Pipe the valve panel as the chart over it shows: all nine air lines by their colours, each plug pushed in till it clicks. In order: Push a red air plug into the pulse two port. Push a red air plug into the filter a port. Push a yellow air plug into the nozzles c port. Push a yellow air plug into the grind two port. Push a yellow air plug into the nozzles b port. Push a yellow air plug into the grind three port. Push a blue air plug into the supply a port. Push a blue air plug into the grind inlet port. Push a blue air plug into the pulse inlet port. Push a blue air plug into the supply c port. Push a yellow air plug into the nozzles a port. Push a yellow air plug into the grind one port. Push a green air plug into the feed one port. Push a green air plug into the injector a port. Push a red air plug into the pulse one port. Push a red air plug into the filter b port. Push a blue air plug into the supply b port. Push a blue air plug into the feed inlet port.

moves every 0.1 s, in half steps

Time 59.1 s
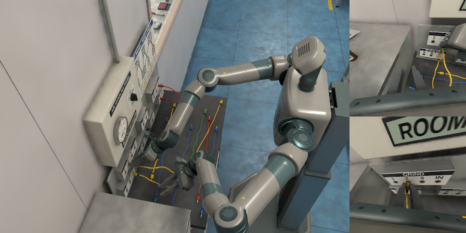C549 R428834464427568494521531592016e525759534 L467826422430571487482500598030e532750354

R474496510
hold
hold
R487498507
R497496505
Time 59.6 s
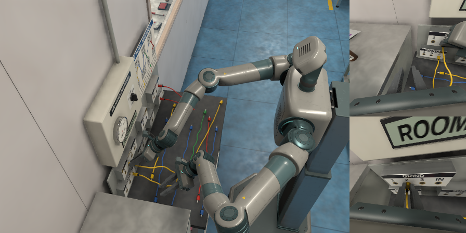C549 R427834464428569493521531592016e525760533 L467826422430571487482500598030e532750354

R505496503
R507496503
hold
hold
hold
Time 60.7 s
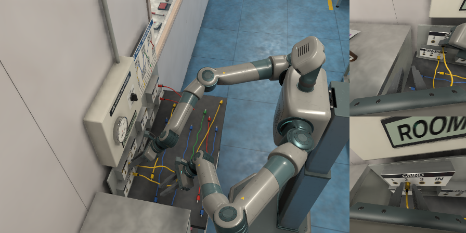C549 R427834465427568494521532592030e525759534 L467826422430571487482500598030e532750354

R507494503
R515488503
R527478508500502500500e497478513
R539464520500504500500e498460525
R543462545501512498500
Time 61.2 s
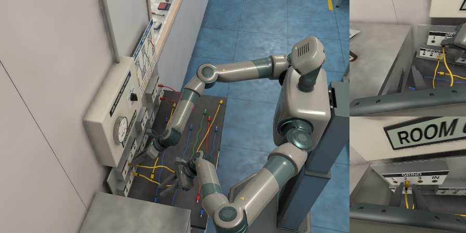C549 R431830466426567494522532592030e524756537 L467826422431571487482500598030e532750354

R541468581503524495500
R529480618504536493500
R521492643506544490500
R518502658508548490500e498486546
R519506664508552490500e500488543
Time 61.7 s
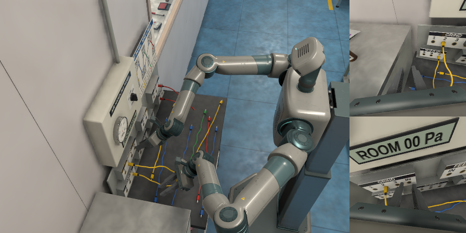C549 R436828490431571515546527585030e524749547 L466826422431571487482500598030e532750353

R523506663508552490500
R529506662508554490500
R535504658507554488500
R540504655507554488500
R545502652507554488500e503502540
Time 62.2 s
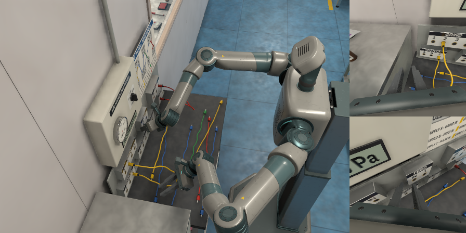C549 R442829521446574540575520564030e524747558 L467826422430571487482500598030e532750354

R550500644508554490500e505500538
R554498646510554490500e504500534 L499498504500496500500
R557498643508554490500e504502536 L492498512500492500500
R562496634507554488500 L481498525500482500500
R564494625507554488500 L470498538500470500500
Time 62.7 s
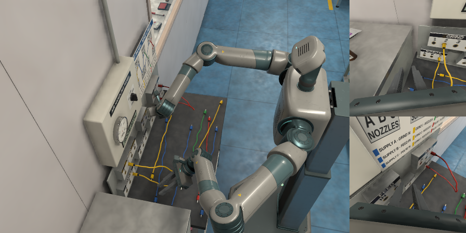C549 R452829548470575559593511534030e526746567 L465826424431571483477500597030e529749356

R566500616507552488500 L461498552500460500500
R569512611508552490500 L455498564500454500500
R571536605508552490500 L457498572500450500500
R572564598508552490500e502556516 L462498575500448500500
R567594585508548490500 L466498576500448500500
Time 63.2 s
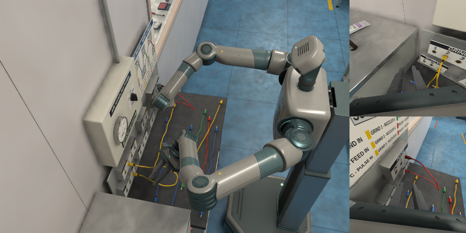C549 R465836569498573568600503499030e527752574 L456826436441571462447500585030e511749380

R559616570506542492500 L470498577500448500500
R547632551504530493500 L474498582500450500500
R532640532503520495500 L477498587500448500500e451506659
R519638520 L482510592498448500500e459500670
R513626520 L486526598499448502500e468500682
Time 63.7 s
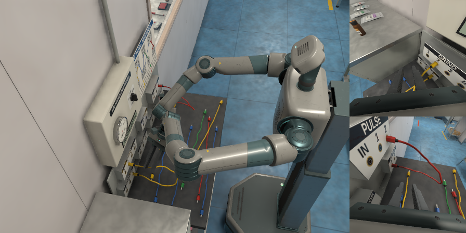C549 R472862578514571569598499481030e527771572 L450828453459571443420501560030e499751410

R511600530 L488554599500450502500e478528682
R513566546 L491580596500452502500
R514536562 L494604590500458502500
R515516574 L497622577500464502500
R519508582e512496553 L499634558500474502500
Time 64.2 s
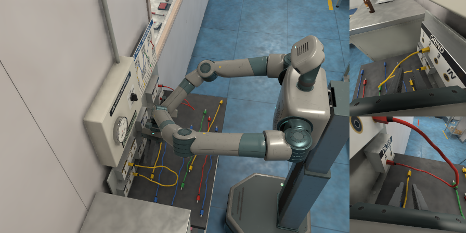C549 R474874588514571569598499481030e529781574 L448846471478571433405501532030e497762443

R520502586 L502638536
R519500584 L504626518
R518498578 L503600505
R514498558 L502566500
R510498535 L501536498
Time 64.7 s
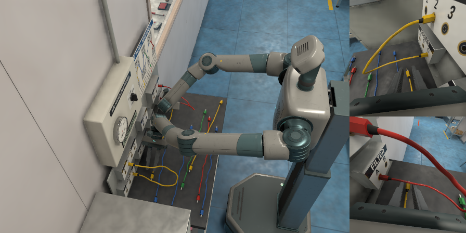C549 R477875604513571569598499482030e532778586 L448867475481571432404501528030e502780455

R506498515
hold
hold
hold
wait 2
R501496498
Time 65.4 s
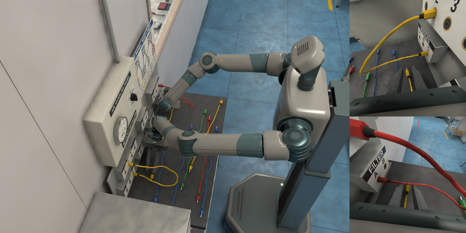C549 R477875605513571569598499482030e533778588 L448868474480571432404500529030e502781455

hold
L503498495
R503496497
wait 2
L502496500
R502500500 L502498500
R504508499 L502508500500498500500e508508517
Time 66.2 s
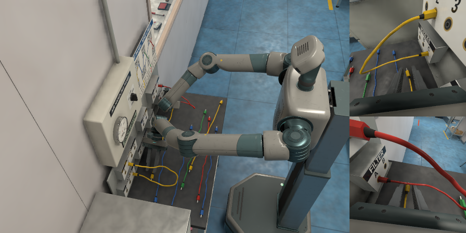C549 R477874605513571569598499482030e533778588 L448868474480571432404500528030e502781455

R504518499500502502500 L503522497500496500500e511516522
R506526499 L505540495500494500500
R506526499 L505552495
R506518499 L505552495500496500500
L505542495500496500500
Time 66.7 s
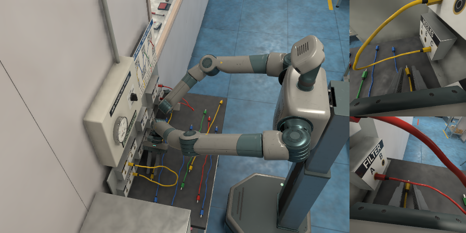C549 R478879605514571569598500481030e533782586 L448876474483571431403501525030e504786459

L505526497
hold
hold
L503500497
hold
R502498500
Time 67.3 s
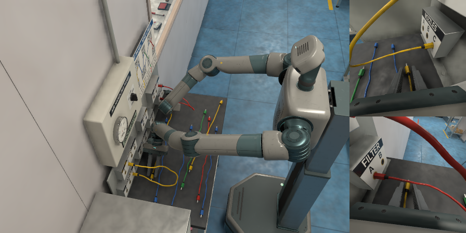C549 R478880605513571569598500481030e533782586 L448879473483571431403501524030e505789461

hold
hold
R501498496
R501496494
hold
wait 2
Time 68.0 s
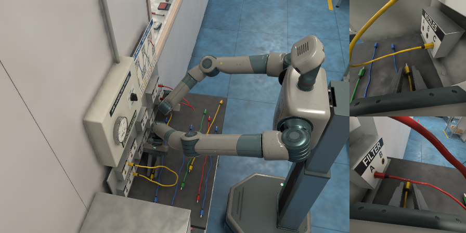C549 R478879604513571569598500481030e533782586 L448879473483571431403501524030e505789460

R504498499500500500470 L504496499500500502470
hold
hold
L501498498
hold
hold
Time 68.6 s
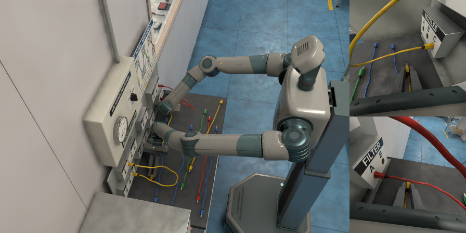C549 R478880604514571569598500481016e533782586 L448879473483571431403500524016e505789460

hold
R502480500 L504482499
R503464497 L506464499
R515446494e499458521 L516446496
R535440490e501448533 L533438492
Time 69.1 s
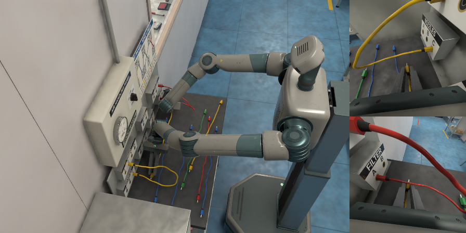C549 R479875604513571569598500481016e533779588 L449874473482571432403500525016e504786458

R568446484e512444551 L566444485
R599458477e520452561 L597456477
R625468471e525460564 L625464471500498498500
R639470470e527468562 L636468468500498498500e486462438
R645472469e528474557 L644468465e487456452
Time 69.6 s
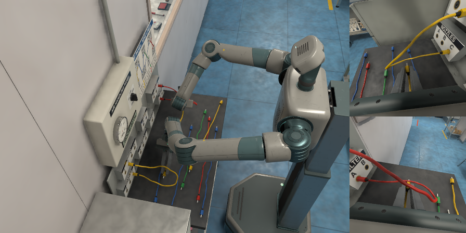C549 R499867599512571569598501482016e537768600 L469866469482571432403499525016e499778443

R647472468e528480549 L642468465e488444466
R642470467e524484542 L626468467e491448479
R628460466500500498500e520482532 L598464469499502496500e492450485
R587438459500492498500e508466517 L548442468498512499500e494446473
R539412454500482500500e497446497 L504420466500522498500e493426463
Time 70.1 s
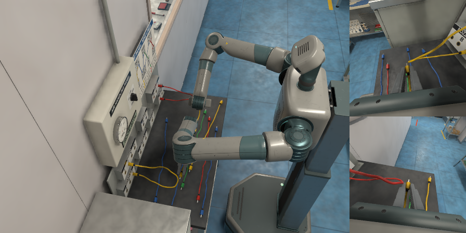C549 R523859592510572569599501484016e542763609 L489858463479571433404500529016e497767437

R486390448500472500500e490454492 L467396464500530498500e497412449
R450382442500466500500e483418471 L451388464500536498500e499402443
R425386435500460502500e478412460 L441388466500542500500
R410394429499454502500e475408446 L435398468498546500500
R405420419499450502500e475434444 L433424466498550500500
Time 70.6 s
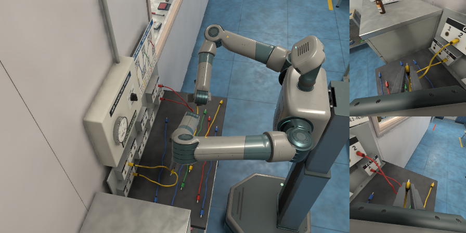C549 R511837580492572569600502510016e539747604 L478838457463571441415500553016e497748425

R402446414499448504500e475454444 L433450468498550500500
R403468408499448504500e471472439 L436472472500552502500e516476416
R402480404497448505500 L437484478500552502500
R404484397497448505500 L442490479500552502500
R407484392497448505500 L446490482500552500500
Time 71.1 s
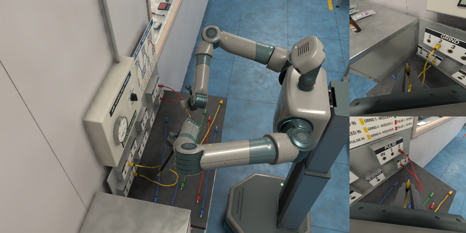C549 R491831561467572561590504543016e534740592 L465833451444571457439500579016e500741409

R413484389497446505500 L452490487500554500500e526504408
R416484386497446505500 L457488490500554500500e530512401
R419484381497446505500 L461490493500552502500e533520396
R422482376497448505500 L466490494502552501500e539518401
R425482372497448503500 L470490497502552501500e544528397
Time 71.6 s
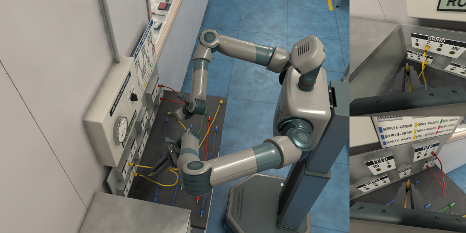C549 R474829538446572544569507572016e530738581 L456831449433571480471500596016e506742391

R431482370497448503500 L475490498500552500500e547526401
R436482367497446503500 L479490499500552502500
R442480366495446505500e489498453 L484494500500552502500
R448480364495448505500e491496453 L480512503500552502500e544524424
R455480369495450505500 L477536505500550500500e538540436
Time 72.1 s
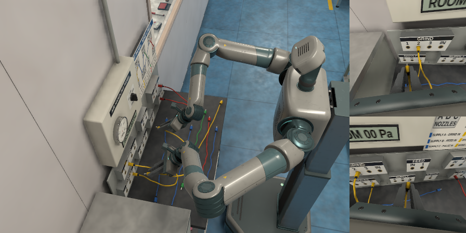C549 R462825511433571521539509592016e527737570 L451832449430571505506500600016e516745373

R465484391497458503500 L467568510500544500500e521560464
R477488419497470503500 L460592511502534500500e502564491
R487494454498482500500 L455610517e483568522
L451616520
L449614520500504500500
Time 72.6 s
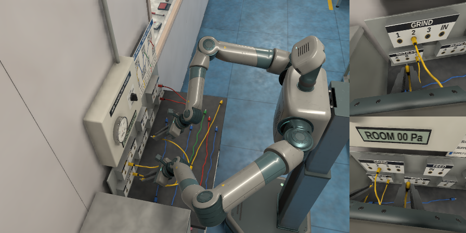C549 R457824498430571509523510597016e526737564 L442851451432572518525499597016e516757371

R502496500498498500500 L445602521
L447576518
L452550515
L466524512
L483510506
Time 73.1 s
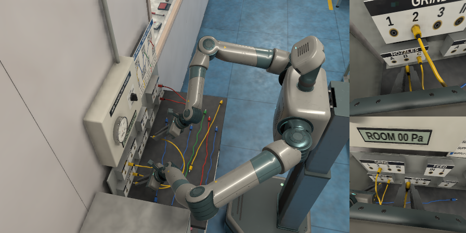C549 R457824497430571508522511597016e527737565 L432864454433572518525499597016e511766380

hold
hold
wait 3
R503498503 L503498503
R503500505
L503498503
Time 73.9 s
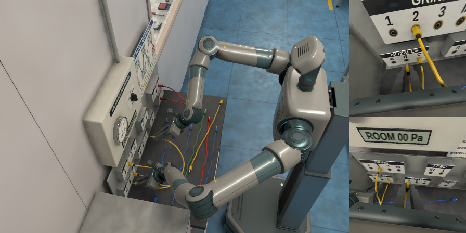C549 R457824498430571508522511597016e527737565 L432864454432572518525499597016e511767381

hold
hold
hold
L497496503
L489496505
L479494507
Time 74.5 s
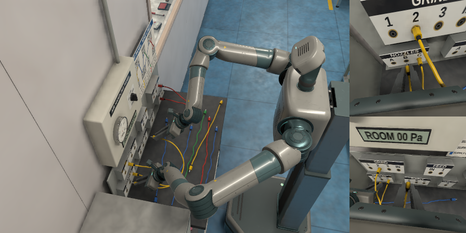C549 R457824498430571508522511597016e527737565 L431864455432572518525499597016e510767381

L473496508
L471496509
L471496509
L471496509
L471496509
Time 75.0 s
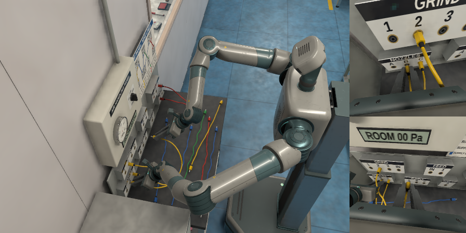C549 R458824498430571508522511597016e527737565 L427864455434573518525499597016e508766385

hold
R498500502
hold
L479494507
L487494505
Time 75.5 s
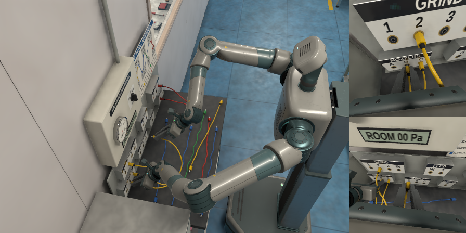C549 R458824498430571508522511597016e527737565 L427864455435574517525499597016e508765386

L495494503
L497494503
hold
hold
hold
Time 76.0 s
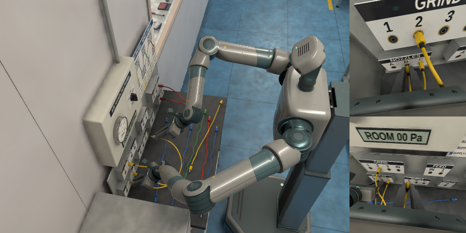C549 R457824498430571508522511597016e527737565 L427864455434573517525499597016e508766385

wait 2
L489494507
L483494508
L478494509
L472494511
hold
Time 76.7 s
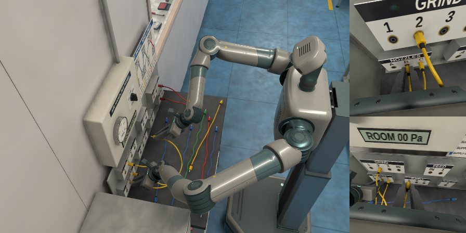C549 R458823498430571508522511597016e527737565 L427864455434573517525499597016e508765386

hold
L475494508
L479494507
L489494505
L497494503
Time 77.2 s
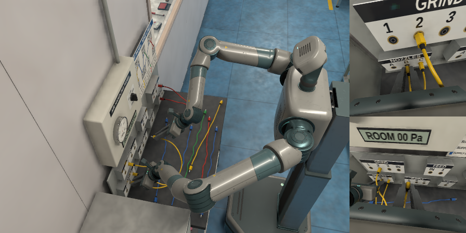C549 R458824498430571508522511597016e527737565 L426864455435574517525499597016e508765386

L499494504
hold
hold
hold
hold
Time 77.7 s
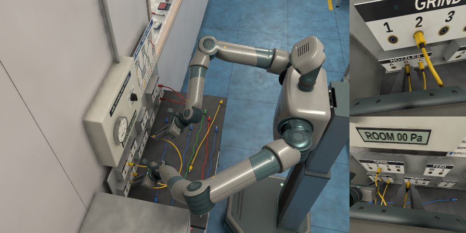C549 R457824498430571508522511597016e527737565 L426864455433572517525500597016e508766385

hold
L491494506
L485494508
L479494509
L474494510
hold
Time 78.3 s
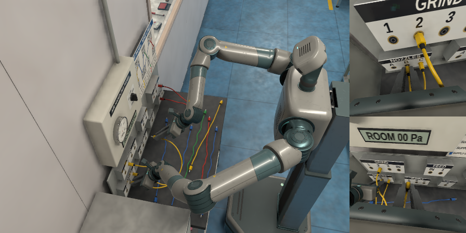C549 R458823497430571508522511597016e527737565 L426864455434573517525499597016e508766386

hold
L477494507
L481494506
L491494504
L499494502
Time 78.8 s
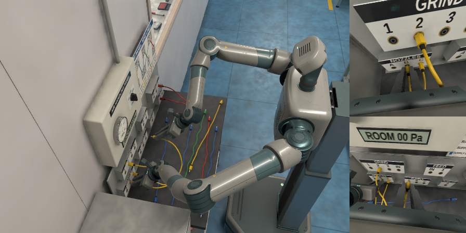C549 R458824498430571508522511597016e527737565 L426864455434573517525499597016e508765386

L499494504
L499494504
hold
hold
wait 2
L491498506501502506500
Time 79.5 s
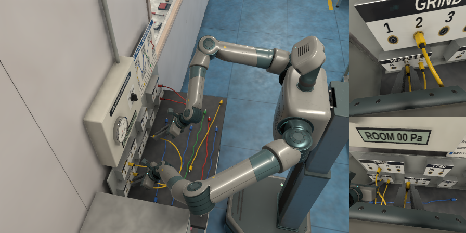C549 R457824498430571508522511597016e527737565 L426864455433572517525500597016e508766385

L485500508502500508500
L483502508502500510500
L481502506
hold
hold
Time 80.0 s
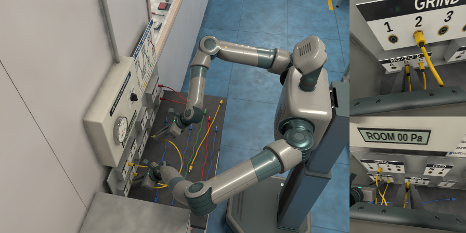C549 R458823498430571508522511597016e527737565 L426864455431571518525500597016e509768385

hold
hold
hold
L491500504
L499498502500502502500
L513496501
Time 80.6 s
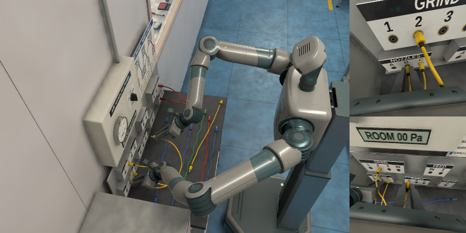C549 R457824498430571508522511597016e527737565 L426864455431571518525499597016e509768384

L524496498500502500500
L532494497
L538496497
L536496498
hold
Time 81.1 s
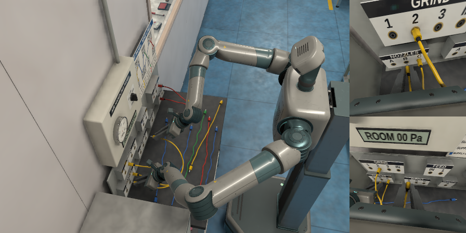C549 R458823498430571508522511597016e527737565 L431864455431570519525499597016e510768381

hold
hold
hold
hold
hold
